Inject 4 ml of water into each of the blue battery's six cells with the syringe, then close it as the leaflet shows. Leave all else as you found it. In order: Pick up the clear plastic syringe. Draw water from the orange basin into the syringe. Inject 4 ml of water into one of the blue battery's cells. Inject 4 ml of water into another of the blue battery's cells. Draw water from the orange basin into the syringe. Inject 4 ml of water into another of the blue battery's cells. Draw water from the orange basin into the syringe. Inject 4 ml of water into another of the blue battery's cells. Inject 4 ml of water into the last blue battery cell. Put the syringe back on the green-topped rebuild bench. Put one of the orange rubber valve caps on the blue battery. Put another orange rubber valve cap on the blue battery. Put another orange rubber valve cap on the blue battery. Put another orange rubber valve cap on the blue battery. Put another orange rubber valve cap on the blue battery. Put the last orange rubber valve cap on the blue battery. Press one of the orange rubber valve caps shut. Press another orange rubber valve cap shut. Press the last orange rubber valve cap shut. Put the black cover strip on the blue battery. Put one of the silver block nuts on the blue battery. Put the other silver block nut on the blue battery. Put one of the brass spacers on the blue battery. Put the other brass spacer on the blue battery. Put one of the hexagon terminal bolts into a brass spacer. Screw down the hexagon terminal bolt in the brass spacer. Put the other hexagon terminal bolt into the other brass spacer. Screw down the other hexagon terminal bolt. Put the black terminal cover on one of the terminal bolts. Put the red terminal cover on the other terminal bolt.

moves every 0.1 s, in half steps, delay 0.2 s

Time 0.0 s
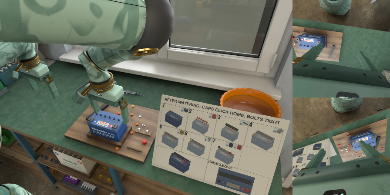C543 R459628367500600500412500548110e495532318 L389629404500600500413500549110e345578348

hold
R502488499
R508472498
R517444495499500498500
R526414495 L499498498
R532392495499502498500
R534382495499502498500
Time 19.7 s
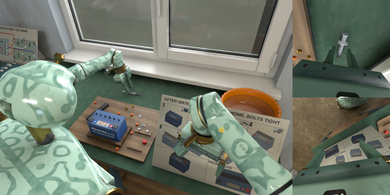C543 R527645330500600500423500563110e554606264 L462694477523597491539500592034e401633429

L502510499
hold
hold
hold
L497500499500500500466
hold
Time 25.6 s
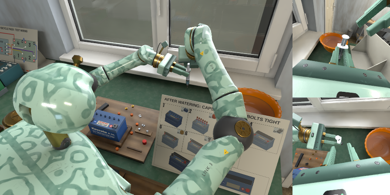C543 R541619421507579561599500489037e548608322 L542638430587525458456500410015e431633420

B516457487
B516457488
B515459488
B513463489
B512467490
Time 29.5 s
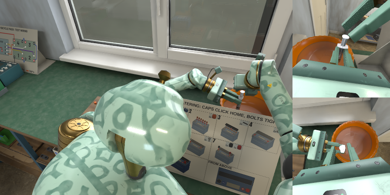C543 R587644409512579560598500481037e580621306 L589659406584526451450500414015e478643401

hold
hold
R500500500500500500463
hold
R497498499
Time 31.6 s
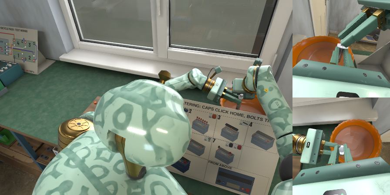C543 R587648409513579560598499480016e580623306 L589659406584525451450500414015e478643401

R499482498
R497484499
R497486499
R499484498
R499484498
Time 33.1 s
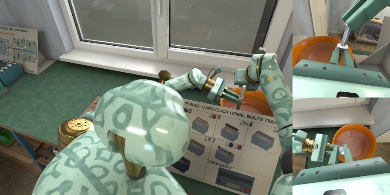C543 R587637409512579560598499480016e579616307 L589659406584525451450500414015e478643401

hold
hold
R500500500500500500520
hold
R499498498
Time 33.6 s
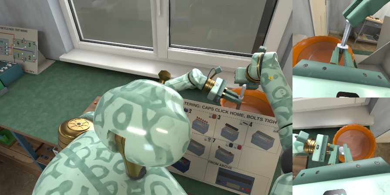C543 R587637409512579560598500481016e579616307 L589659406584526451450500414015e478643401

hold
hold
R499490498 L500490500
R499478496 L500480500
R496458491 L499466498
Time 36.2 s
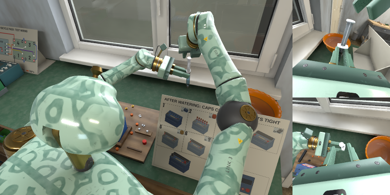C543 R521611432496579561600500507036e534600336 L524638434593526475474500403015e411633403

B486516530
B493507514
hold
hold
hold
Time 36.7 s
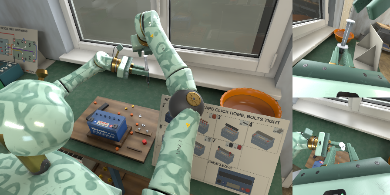C543 R489610438489579561598499519036e518600343 L492637441596525486486500401015e389633397

hold
hold
hold
hold
hold
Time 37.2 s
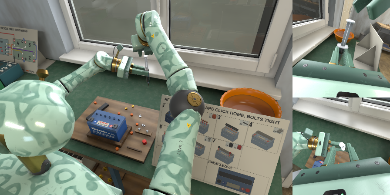C543 R490611438489579561598500519036e519600343 L493638441596526486486500401015e389633398

R494496489502500500503 L492496490
R487494478502498502512 L481494477
R476490464504498501500 L467492460
R465486450509498502511 L453490444
R456482436511496502500 L440488429
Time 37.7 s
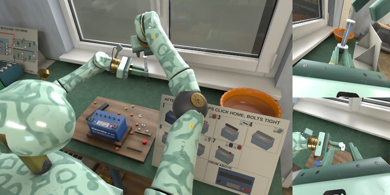C543 R488610435488578562598500519048e523601342 L490637438596526486486500401015e382635398

R452480426511494504512 L434486418
R449480423511494504500 L431484414
R449480423509496504512 L431486415
R450482427509496504500e516502490 L431488416
R450484429509494504506e507504496 L434490420500500500500
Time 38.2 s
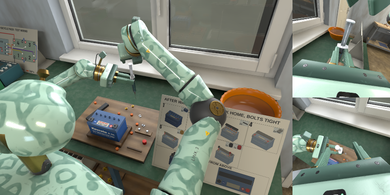C543 R476605416484570569597499523083e533603337 L473634417596525487487500401015e355636392

R461494441509496502500 L447498434
R470506455506496501500 L461506449
R482516473502498502500 L475516469
R491520486e507504496 L486520484
R494518493e509498494 L497516495
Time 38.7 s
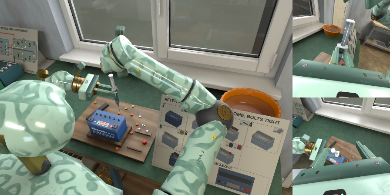C543 R466604401480564574597500526089e535605336 L459633400596525488487500401015e338634384

R498512498e507496494 L500510498
L500506500
R500502498
hold
hold
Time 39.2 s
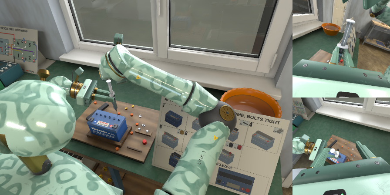C543 R465607400480564574597500526089e537604335 L458637399596525487487500401015e338636383

R500498498
L500498498
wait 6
R498500498
hold
hold
hold
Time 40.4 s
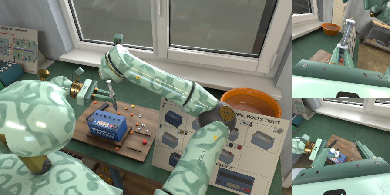C543 R464608400480564574597500526089e536604335 L458637399596525487487500401015e338636383

R502504500 L500500498
R502510502 L500504498
R500518502500498500500 L500510500
R500522502 L500512500
R500518502 L500508498
R500512502 L502506498
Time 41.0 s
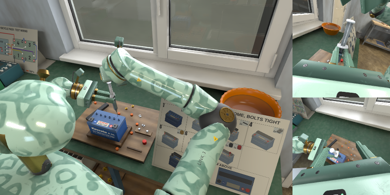C543 R465612401480564574596500527089e537607335 L458639399596525487487500401015e337637383

R500506500
hold
hold
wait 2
R502500502 L500500498
R505502505 L498502498
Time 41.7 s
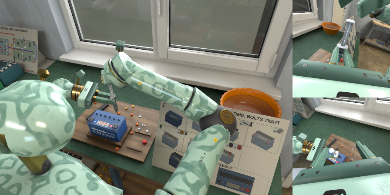C543 R465613401480564574596500527089e538608335 L458640399596525487487500401015e338637383

R506504507 L498504500
R506506507 L500504500
R503508505 L502506498
R502510502 L500506498
R502510500 L500506498
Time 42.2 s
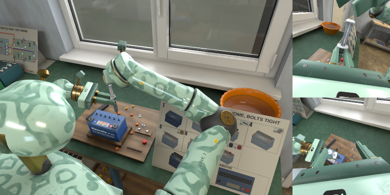C543 R466615403479564574596500527089e538610335 L458641399596525487487500401015e337638383

R502508502 L500508500
R502510502 L500508500
R502510502 L500506498
R502510500 L500504498
R500508500 L500504498
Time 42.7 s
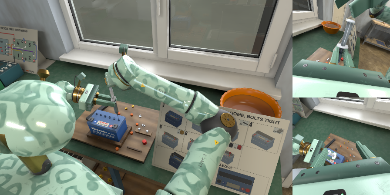C543 R467618404480564574596500527089e539612335 L458643399596525487487500401015e337639383

R500508500
R500508498
R500508498
R500510498
R500512498 L500498500500500500500
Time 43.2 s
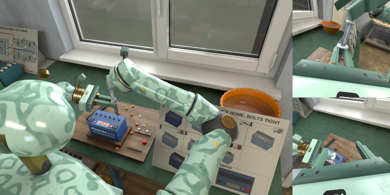C543 R467620404479564574596500527089e539614335 L458644399596526487487500401015e337639382

R500512498
R500510498
R500510500e503494497
R500510500e505490495
R500510498e505492495
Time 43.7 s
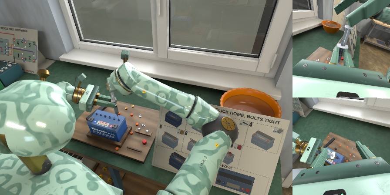C543 R467623404479564574596500527089e540615334 L458644399596526487487500401015e338639383

R500508498e503498497
R500506500e500504500
hold
R500500498
hold
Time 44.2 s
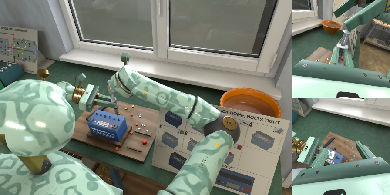C543 R467625404479564574596500527089e540614334 L458644399596526487487500401015e337639382

hold
hold
R500502498
R500504498
hold
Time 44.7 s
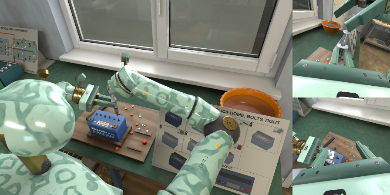C543 R467625404479564574596500527089e541615333 L458644399596526487487500401015e337639382

hold
hold
hold
hold
hold
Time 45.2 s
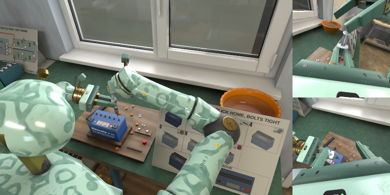C543 R467626404479564574596500527089e541615333 L458644399596526487487500401015e337639382

hold
R500492498 L500494498
R500486498 L500488498
R500478500 L500484498
R498472500 L498480498
R492474500 L494482501
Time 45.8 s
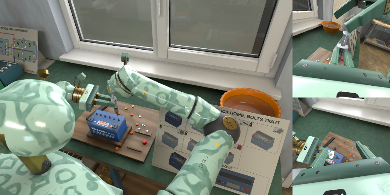C543 R467624403480564574596500527089e540613334 L458643399596526487487500401015e337638383

R484482499 L489488504
R475492499 L481494506
R473498500 L479498507
R478500501 L483500506
R484500499502500498500 L489500504500502502500
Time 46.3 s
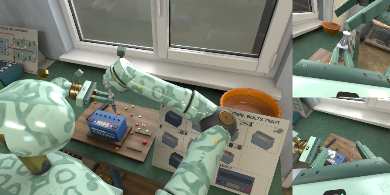C543 R463620404480564574596500527089e536610336 L455640400596526487487500401015e335636381

L495500503
R498498498
hold
hold
R500500500500500502500 L500500498
R502500502 L500502498
